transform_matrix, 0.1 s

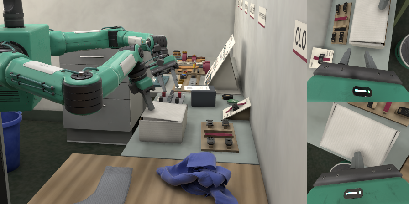R 563 -142 104, 34 13 -93, 37 -93 0, 0. L 650 28 136, 24 -56 -79, -90 18 -41, 44. Base. Camera 512 -1534 513, 4 96 -27, 100 -4 0
right matrix: 0.863 0.373 0.339 0.563 0.349 -0.928 0.133 -0.142 0.364 0.004 -0.931 0.104; gripper: 0.000
left matrix: -0.371 -0.896 0.244 0.650 -0.807 0.181 -0.562 0.028 0.460 -0.406 -0.790 0.136; gripper: 0.044
base: 0.000 0.000 0.000

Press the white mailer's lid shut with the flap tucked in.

right matrix: 0.861 0.382 0.337 0.564 0.353 -0.924 0.144 -0.143 0.367 -0.005 -0.930 0.116
left matrix: -0.345 -0.904 0.251 0.636 -0.812 0.154 -0.562 0.028 0.470 -0.398 -0.788 0.136; gripper: 0.004
